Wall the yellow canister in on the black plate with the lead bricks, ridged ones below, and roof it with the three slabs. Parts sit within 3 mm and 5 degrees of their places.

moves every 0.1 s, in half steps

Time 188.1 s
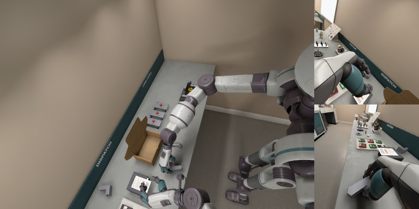C550 R478788341530594482428510431025t520537652i534582654m508584655e553707451 L454708299450555567580500560036t522470653i534414654m509414654e569663187

R501450508e496468512
R503440518501502497500e502464521
R509442539e514466540
R515448563499504498500e525468557
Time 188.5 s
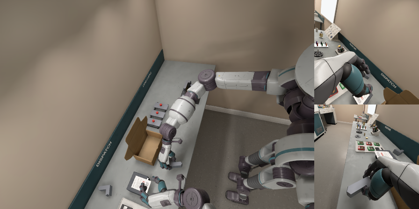C550 R478778345530594482428510432025t521537652i534582654m508583654e553701456 L454707299450554567580500560036t522470653i534414654m509414654e569663187

R521458589499506498500e540474572
R522462603499506498500e550476577
R524470613501506497500e557480576
R525476615501508497500e562482574
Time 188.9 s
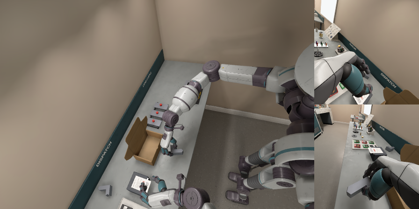C550 R482772365529594481425510435025t521537653i534582654m508583654e563697472 L454707299450554567580500560036t522470653i534414654m509414654e569663187

R525482615501508497500e565484571
R524482613501508497500e565484565
R526482612500506496500e565486560
R524484613499506496500e566486557
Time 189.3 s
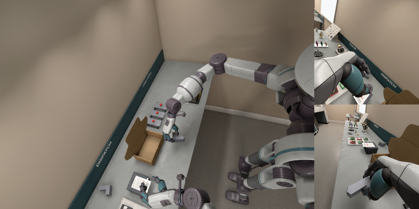C550 R487770391528594479421511440025t521537653i534582654m508583654e577694487 L454708299450554567580500560036t522470653i534414654m509414654e569663187

R524482613499506498500e568486552
R525482615501508497500e569486548
R524480613501508497500e567484544
R526486612501508497500e566486540
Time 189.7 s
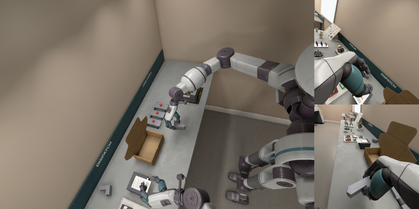C550 R492768415527593477418510444025t521537653i534582654m508583654e592692497 L454707299450555567580500560036t522470653i534414654m509414654e569663187

R526486612501508497500e564488537
R524480613501506497500e563486533
R524482613501506497500e559486528
R526484612501508497500e555486525
